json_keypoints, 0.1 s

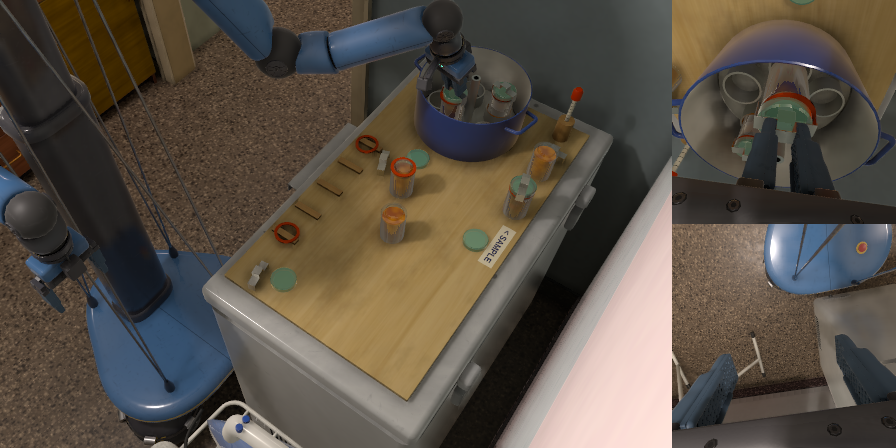R 174 -215 953, 0 0 -100, 0 100 0, 94. L 506 582 1028, 8 35 -94, -98 22 0, 17. Base. Camera 922 -406 2000, -34 46 -82, 81 59 -1
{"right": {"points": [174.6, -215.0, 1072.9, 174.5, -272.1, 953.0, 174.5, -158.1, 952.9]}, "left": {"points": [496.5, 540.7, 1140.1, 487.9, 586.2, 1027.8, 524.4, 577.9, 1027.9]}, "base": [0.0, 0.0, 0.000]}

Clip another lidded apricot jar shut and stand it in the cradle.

{"right": {"points": [174.3, -215.3, 1072.9, 174.3, -272.3, 952.9, 174.3, -158.3, 952.9]}, "left": {"points": [496.2, 540.2, 1141.2, 496.0, 583.9, 1029.0, 515.7, 579.5, 1029.0]}, "base": [-0.2, -0.1, 0.000]}
